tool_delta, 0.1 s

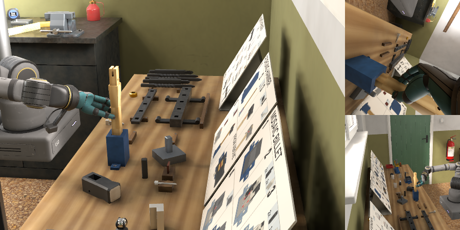R -171 471 1228, 89 46 0, 1 -2 100, 25, tips 13 21 105, 17 57 105, 3 59 105. Camera 1396, -1 36 93, 100 2 0

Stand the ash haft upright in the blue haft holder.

R504499502500500500485t501513497i500491498m500496499
